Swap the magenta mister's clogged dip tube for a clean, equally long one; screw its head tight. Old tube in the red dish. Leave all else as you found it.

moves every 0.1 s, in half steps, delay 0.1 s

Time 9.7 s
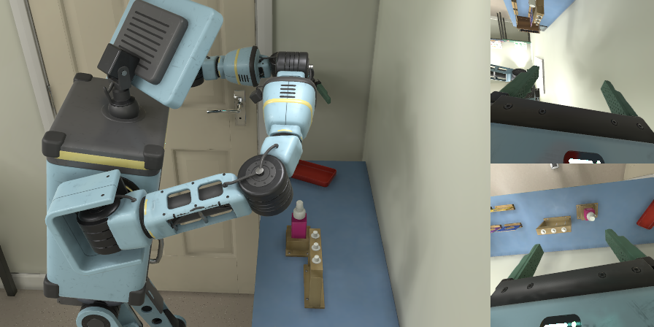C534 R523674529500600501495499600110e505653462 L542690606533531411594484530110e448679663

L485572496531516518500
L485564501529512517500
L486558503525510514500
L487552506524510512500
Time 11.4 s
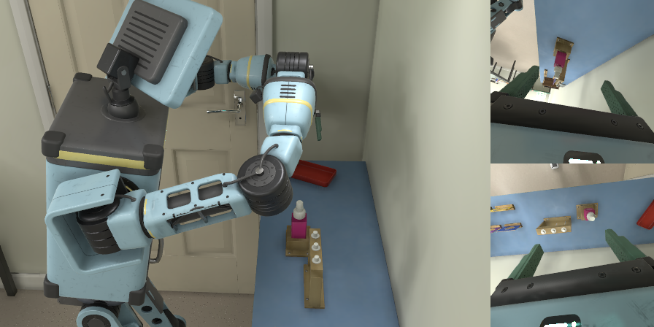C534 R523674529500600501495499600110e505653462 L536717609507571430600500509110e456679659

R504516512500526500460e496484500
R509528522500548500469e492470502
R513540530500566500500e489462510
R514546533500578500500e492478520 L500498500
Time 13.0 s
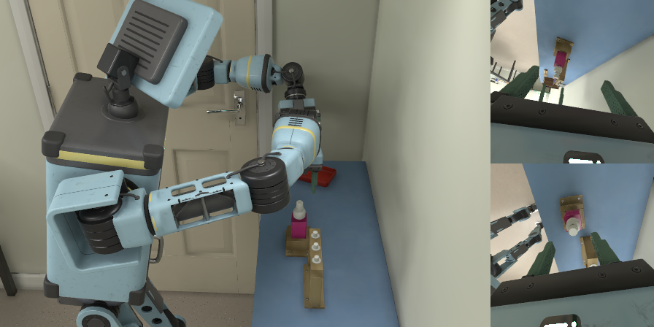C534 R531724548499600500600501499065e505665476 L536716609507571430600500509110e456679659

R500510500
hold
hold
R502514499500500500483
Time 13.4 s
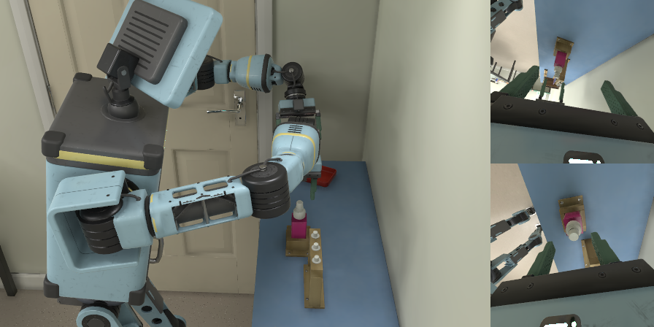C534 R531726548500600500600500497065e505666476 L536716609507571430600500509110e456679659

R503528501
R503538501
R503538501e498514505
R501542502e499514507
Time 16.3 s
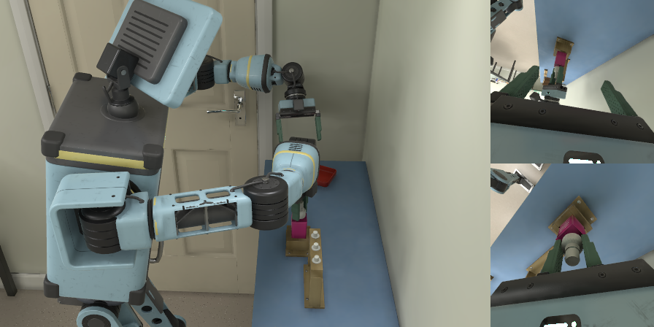C534 R532742549500600500538500592033e505675478 L536716609507571430600500509110e456679659

R500500500500392500500e499500503
R500500500500392500500
R500498500499394498500
R500500500499394498500e501500502
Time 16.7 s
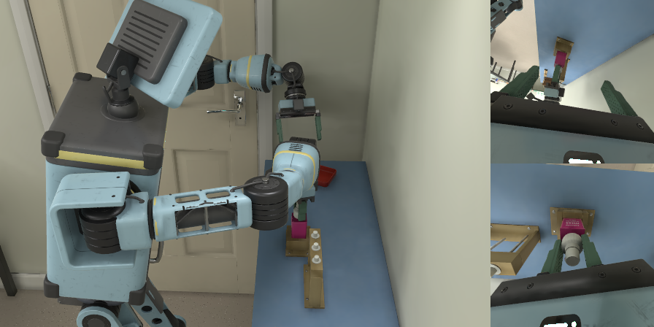C534 R532742549500600500461500592033e505676478 L536716609507571430600500509110e456679659

R502500499500392500500
R502500499500394500500
R502498499500392500500e500498500
R502500499499394498500
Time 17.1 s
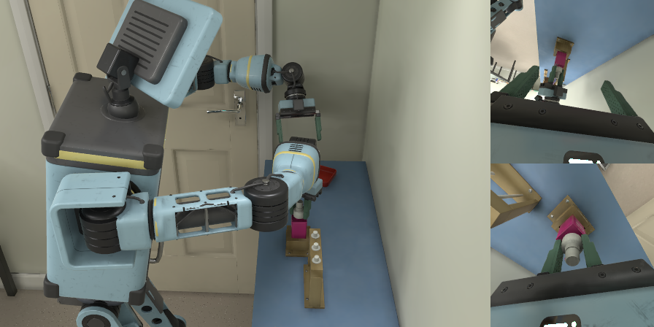C534 R532742549499600500407499536033e505676478 L536716609507571430600500509110e456679659

R500500500499394498500
R500500500499394498500e500498500
R502500499500392500500
R502498499500392500500
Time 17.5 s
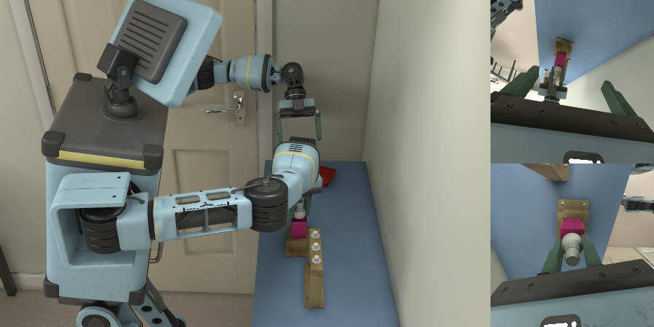C534 R532742549500600500408500460033e505676478 L536716609507571430600500509110e456679659

R500498500502392499500e499498498
R500500500502392499500
R501500502500392500500
R501502502500394500500e501500502
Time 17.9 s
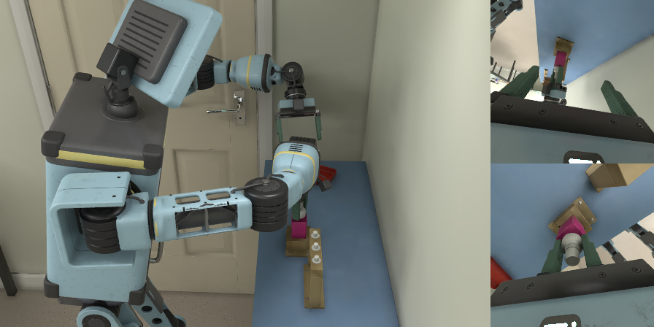C534 R532742549499600500465500406033e505677478 L536716609507571430600500509110e456679659

R501498502502394499500
R500498500502392499500
R500498500502392499500
R500500500502392499500e500496500
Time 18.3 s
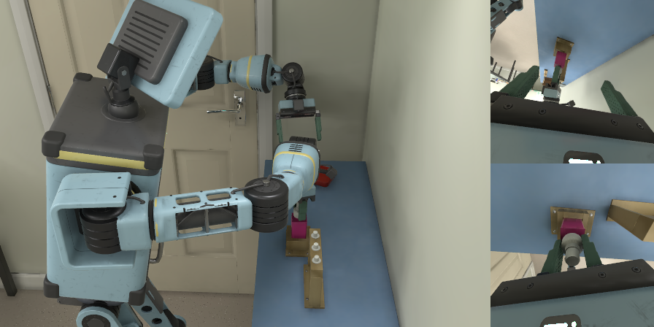C534 R532742549500600499533500406033e505677478 L536716609507571430600500509110e456679659

R501500502500398500500
R501498502500420500500
R500500500500450500512
R500500500501476502500
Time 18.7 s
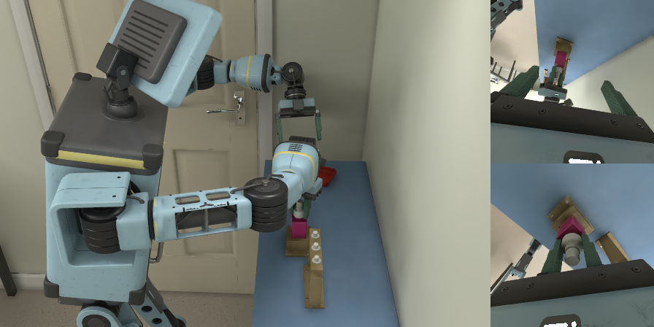C534 R532742549500600499589500454033e505677478 L536716609507571430600500509110e456679659

hold
hold
hold
hold
R500500500499544498500
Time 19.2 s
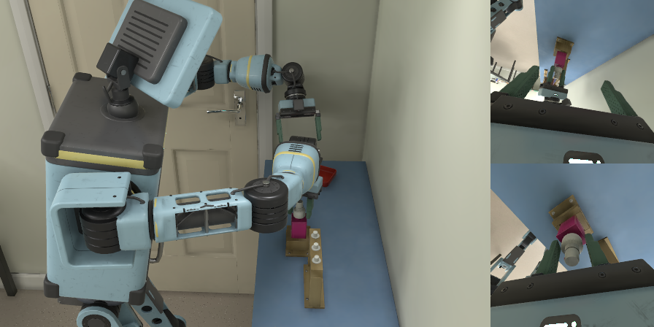C534 R532742549499600500592500460045e505677478 L536716609507571430600500509110e456679659

R500500500499588498500e502494499
R500500500500606500500
R500500500500606500500
R500498500500606500500e499496498
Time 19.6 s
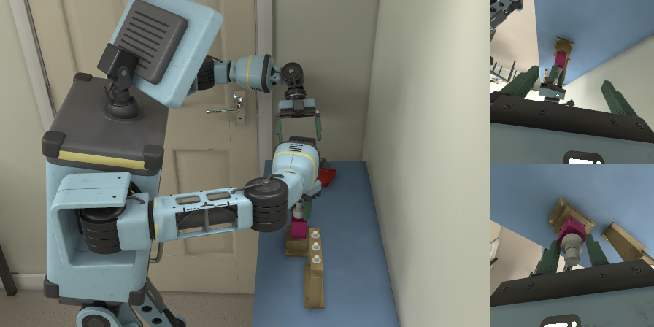C534 R532742549500600500552500414045e505677478 L536716609507571430600500509110e456679659

R499500498500608500500
R500500500500608500500
R500502500500608500500e500498500
R500500500499608498500
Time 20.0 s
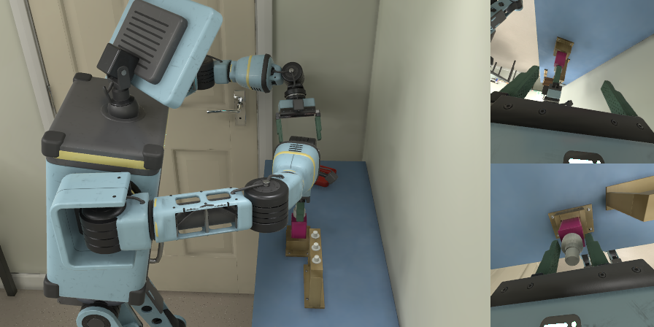C534 R532742549500600500475500403045e505677477 L536716609507571430600500509110e456679659

R500498500500608500500
R498500501500606500500e499498503
R500500500500606500500
R500500500500608500500
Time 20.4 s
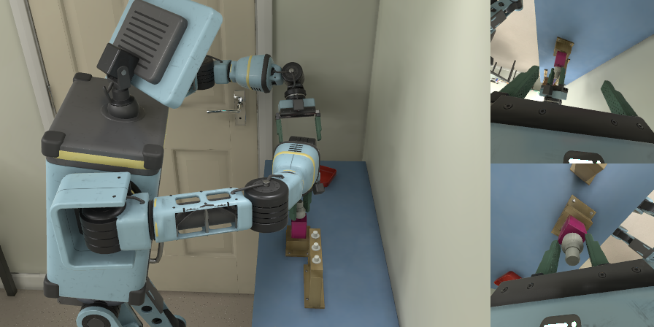C534 R532742549500600500413500450045e505676477 L536716609507571430600500509110e456679659

R500502500500608500500e500498500
R500500500500608500500
R500500500500608500500
R500500500500608500500e500496500
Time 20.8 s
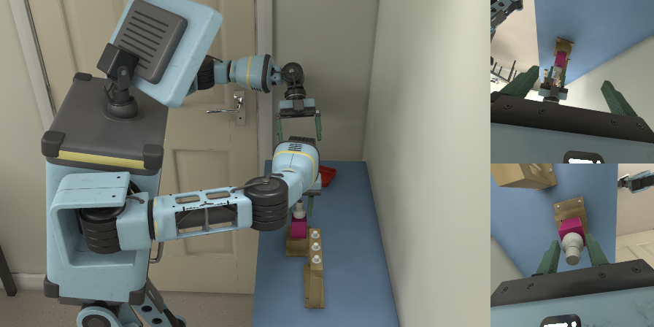C534 R532742549500600500404500527045e505676477 L536716609507571430600500509110e456679659

R500500500500606500500
R500500500500606500500
R500500500500608500500e500496500
R500500500500608500500
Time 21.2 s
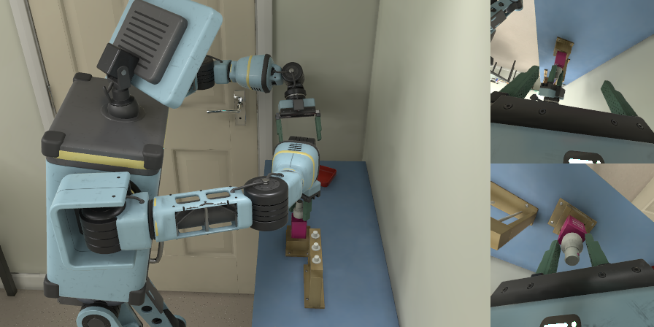C534 R532742549500600500452500588045e505676478 L536716609507571430600500509110e456679659

R500500500500608500500
R500500500500606500500e500496500
R502500499500606500500
R500500500500608500500
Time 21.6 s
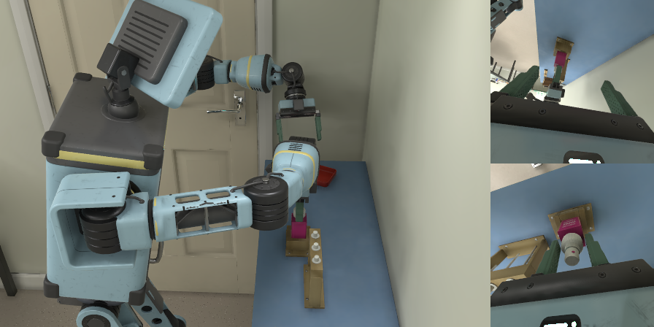C534 R532742549500600500529500596045e505675478 L536716609507571430600500509110e456679659

R499500498500608500500e500494500
R499500498500606500500
R500498500500606500500
R500502500500608500500e500496500
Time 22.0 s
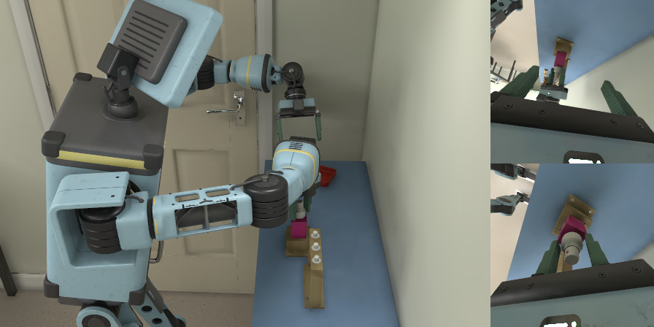C534 R532742549500600500589500546045e505674478 L536716609507571430600500509110e456679659

R500500500499602498500
R500500500499562498500
R500500500500522500500
hold
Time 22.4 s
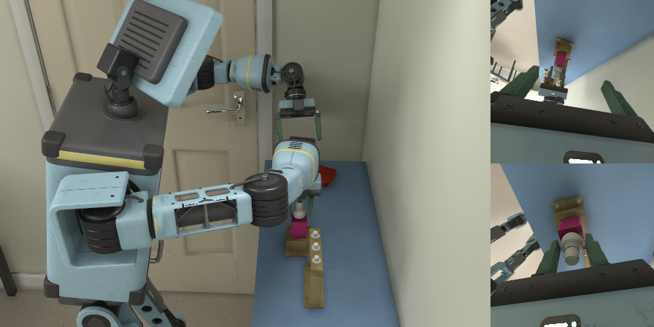C534 R532742549500600500600500490045e505674478 L536716609507571430600500509110e456679659

R500500500500500500460
R500500500500500500460
R500500500500500500460
hold
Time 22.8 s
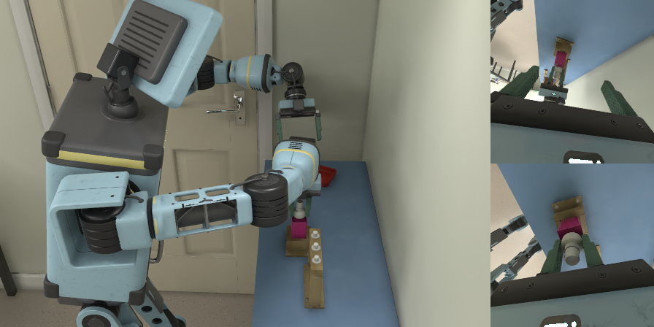C534 R532742549500600500599500489033e505674478 L536716609507571430600500509110e456679659

hold
hold
R500500500500456500500
R500500500500412500500
R500500500500396500500e500500500
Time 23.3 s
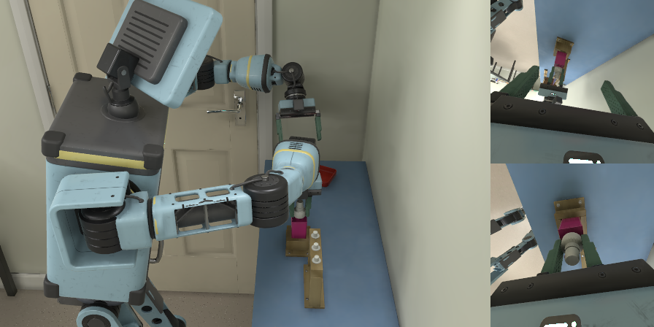C534 R532742549500600500598500521033e505675478 L536716609507571430600500509110e456679659

R500500500501396502500
R498498501501396502500
R498500501500396500500e500500500
R498500501500396500500
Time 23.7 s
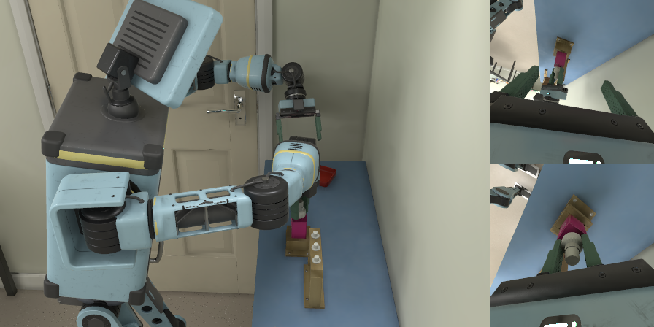C534 R532742549501600500556499583033e505675477 L536716609507571430600500509110e456679659

R500498500498396501500
R500498500498396501500e501502502
R499500498498394501500
R499500498498394501500
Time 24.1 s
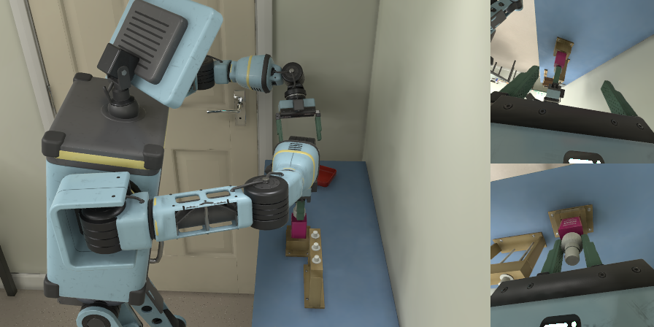C534 R532742549501600500481500598033e505675477 L536717609507571430600500509110e456679659

R499500498498394501500e498498501
R499500498498396501500
R499500498498396501500
R499500498498396501500e499500503
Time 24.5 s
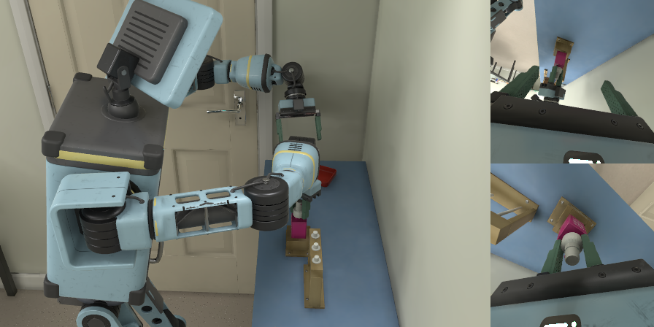C534 R532741549500600501418500557033e505676477 L536716609507571430600500509110e456679659

R501500497498396501500
R501498497498396501500
R500498500499396498500e500500500
R500498500499394498500
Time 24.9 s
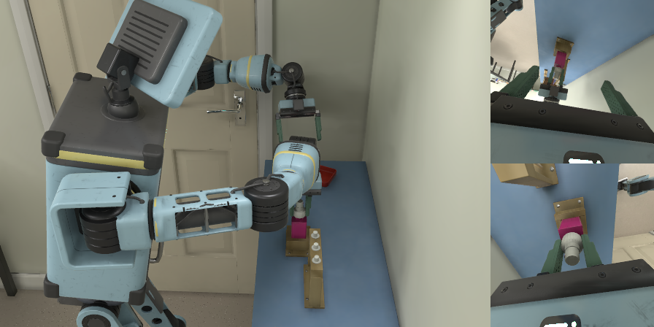C534 R532741549500600500401500483033e505676477 L536716609507571430600500509110e456679659

R500500500500394500500
R502500499500396500500e500498500
R502500499499396498500
R502498499499394498500
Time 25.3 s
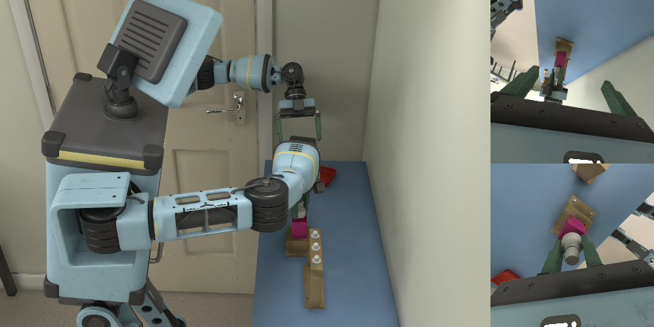C534 R532741549500600500442500419033e505676477 L536716609507571430600500509110e456679659

R502498499499394498500e500498500
R502500499500396500500
R500500500502396499500
R500500500501396497500e499498498
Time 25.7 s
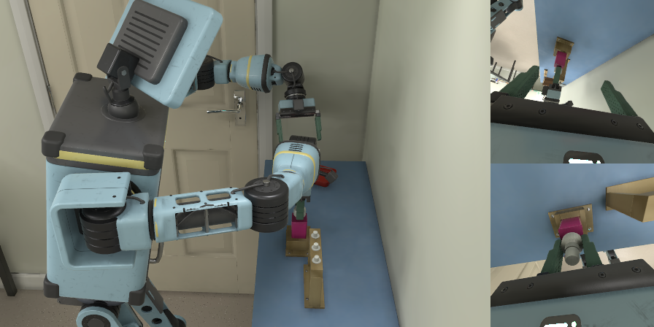C534 R532741549499600500516500401033e505677477 L536716609507571430600500509110e456679659

R500500500501394497500
R501500502500394500500
R501500502500400500500e501500502
R501498502500422500500
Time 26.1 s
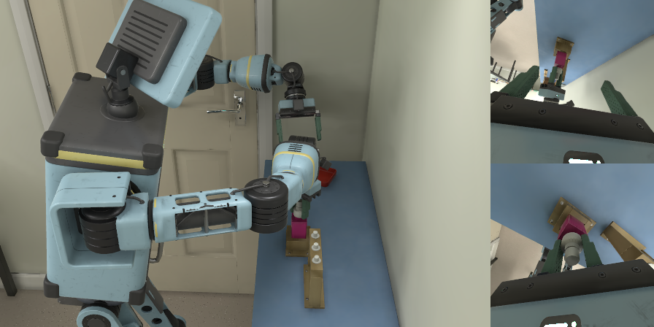C534 R532741549500600499580500440033e505677477 L536717609507571430600500509110e456679659

R500500500502450499512
R500500500502476499500
hold
hold
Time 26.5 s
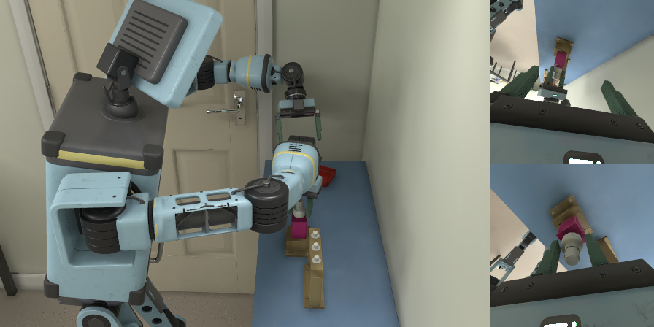C534 R532741549500600500592500460045e505677477 L536716609507571430600500509110e456679659

R500500500500500500500
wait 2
R500500500500544500500
R500500500500588500500e501496502
R500500500500606500500
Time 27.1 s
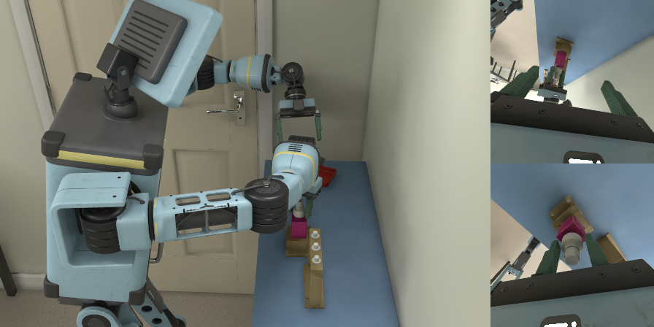C534 R532741549500600500575500434045e505677477 L536716609507571430600500509110e456679659

R500500500500608500500
R500500500500608500500e498498501
R500500500500606500500
R500498500500606500500
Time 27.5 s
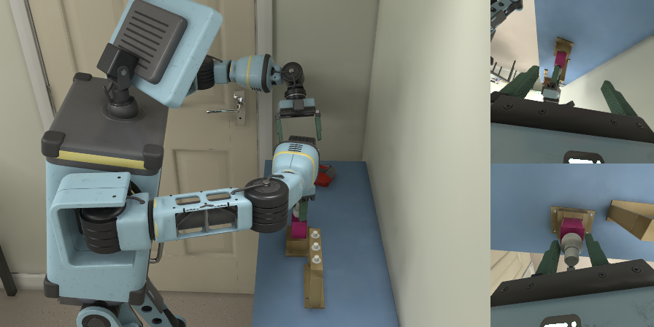C534 R532741549500600500515500401045e505677477 L536716609507571430600500509110e456679659

R500502500501606502500e500498500
R502500499500608500500
R500500500500608500500
R498502501500606500500e501498502
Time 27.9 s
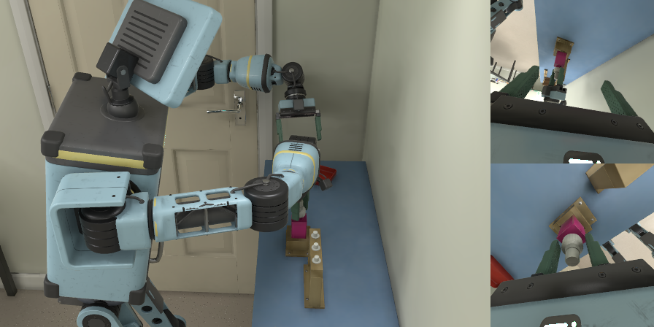C534 R532741549500600500432500427045e505676477 L536716609507571430600500509110e456679659

R500500500500606500500
R500498500500608500500
R500500500500608500500e501496502
R500500500500608500500
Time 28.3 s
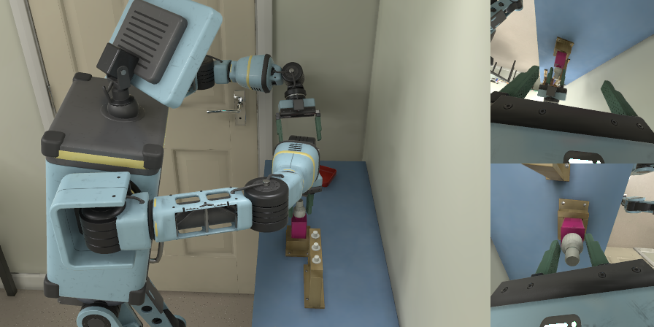C534 R532741549500600500400500497045e505676477 L536716609507571430600500509110e456679659

R500500500500608500500
R500500500500606500500e499496503
R500500500500606500500
R500498500500608500500
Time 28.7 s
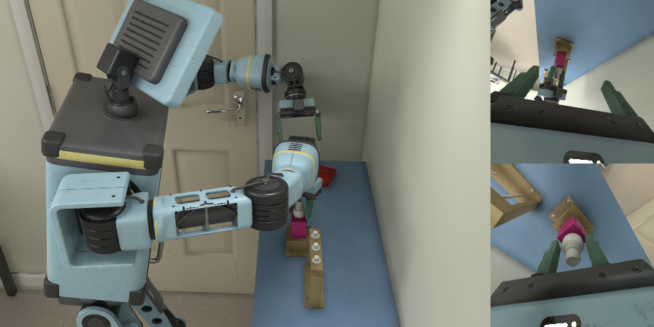C534 R532741549501600500428500570045e505675477 L536716609507571430600500509110e456679659

R500500500501606502500e500498500
R500500500500606500500
R500500500500606500500
R498500501500606500500e500496500
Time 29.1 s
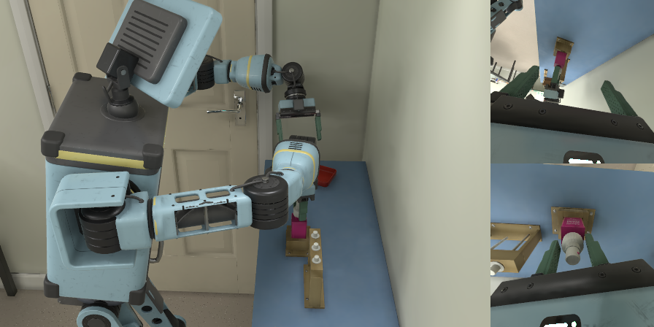C534 R532741549500600500489500599045e505675477 L536716609507571430600500509110e456679659

R500500500500608500500
R500500500500608500500
R500500500500608500500e500496500
R502500499500606500500
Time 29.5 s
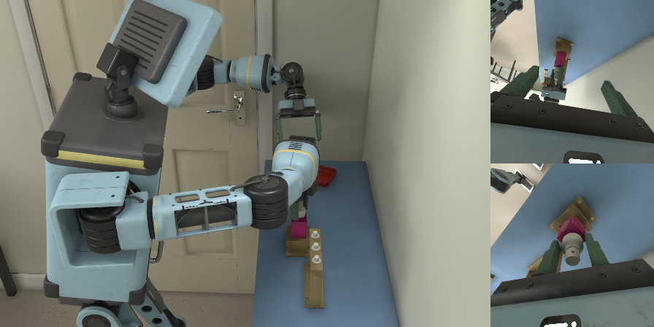C534 R532741549500600500571500571045e505674478 L536716609507571430600500509110e456679659

R500500500500606500500e501492502
R500500500500606500500
R500500500500602500500
R500500500500564500500
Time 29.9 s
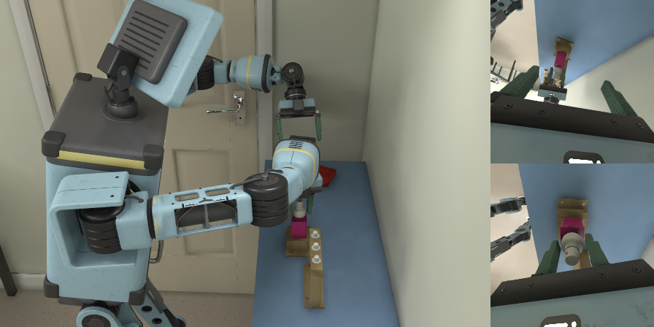C534 R532741549500600500600500510045e505673478 L536716609507571430600500509110e456679659

hold
hold
R500500500500500500460
R500500500500500500460
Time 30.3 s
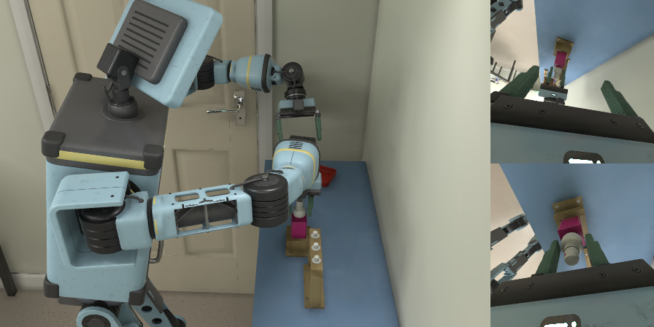C534 R532741549500600500600500491036e505674478 L536716609507571430600500509110e456679659

R500500500500500500464
hold
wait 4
R500500500500454500500e500496500
R500500500500408500500
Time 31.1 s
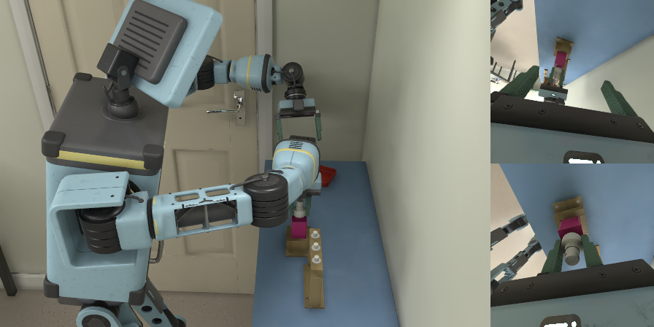C534 R532741549500600500600500504033e505673478 L536716609507571430600500509110e456679659

R500498500500390500500
R500498500500390500500e500502500
R500498500500390500500
R500498500500388500500
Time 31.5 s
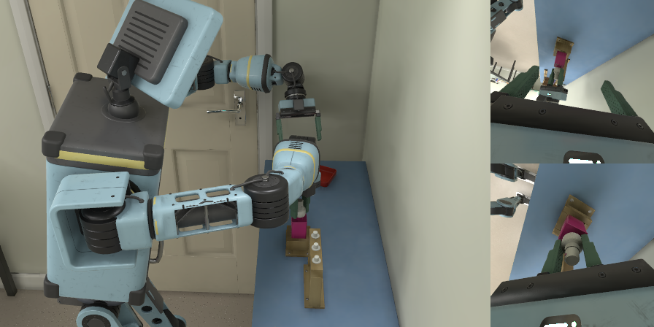C534 R532741549500600500573500568033e505674477 L536716609507571430600500509110e456679659

R500500500500388500500e500500500
R500500500500388500500
R500498500500390500500
R500498500500388500500e500502500
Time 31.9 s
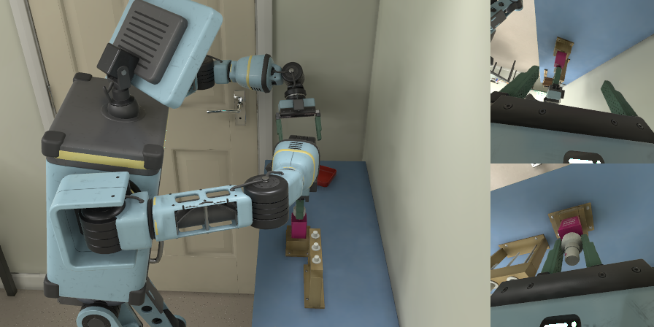C534 R532741549500600500490500599033e505675477 L536716609507571430600500509110e456679659

R500500500500388500500
R500500500498388501500
R500500500498388501500e499500503
R500498500500388500500
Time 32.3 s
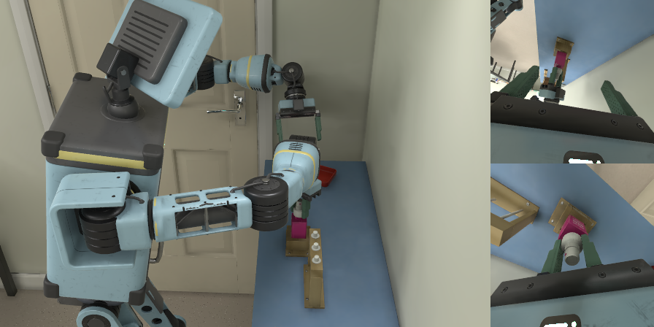C534 R532741549500600500419500559033e505675478 L536716609507571430600500509110e456679659

R500498500502388499500
R500500500500388500500e499500498
R500500500500390500500
R500500500500390500500
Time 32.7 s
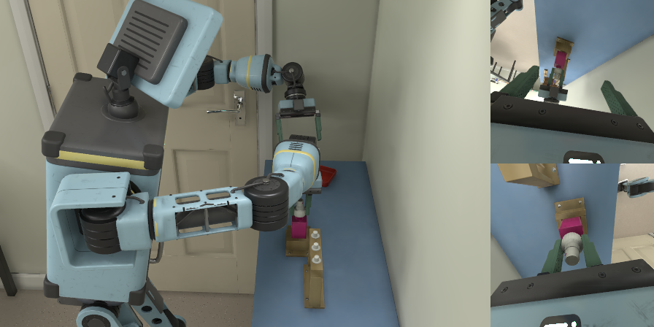C534 R532740549500600500402500480033e505676477 L536716609507571430600500509110e456679659

R500500500500390500500e500498500
R500500500500388500500
R500498500500388500500
R500500500500388500500e499500498
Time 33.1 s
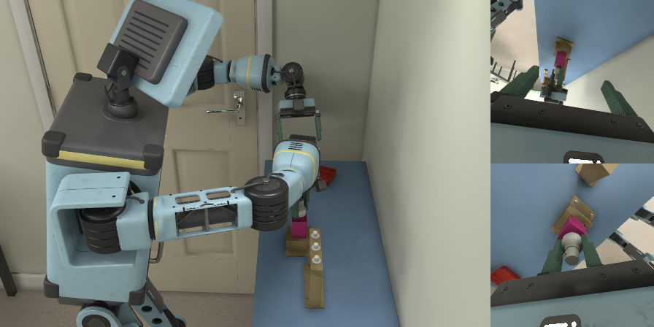C534 R532740549500600500448500415033e505676477 L536716609507571430600500509110e456679659

R500500500500390500500
R498500501500390500500
R498500501500390500500e501500497
R500500500502388499500
